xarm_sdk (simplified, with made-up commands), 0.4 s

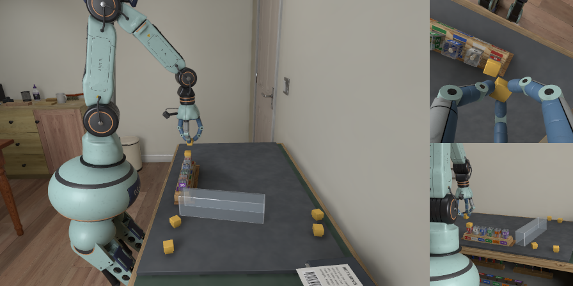R 284 86 149, 1 1 -100, 12 99 1, 23, tips 0 -18 145, 17 9 144, -18 9 145. Base. Camera 392 -961 529, 0 93 -36, 100 0 -2
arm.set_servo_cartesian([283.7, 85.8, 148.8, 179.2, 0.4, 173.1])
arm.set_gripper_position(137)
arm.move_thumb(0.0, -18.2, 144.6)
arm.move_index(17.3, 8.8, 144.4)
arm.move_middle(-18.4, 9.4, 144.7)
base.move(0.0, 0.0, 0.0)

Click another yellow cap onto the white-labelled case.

arm.set_servo_cartesian([275.7, 24.3, 136.8, 179.8, 0.4, 179.9])
arm.set_gripper_position(48)
arm.move_thumb(0.0, 1.1, 134.1)
arm.move_index(-10.7, -3.2, 126.4)
arm.move_middle(9.7, -3.6, 126.7)
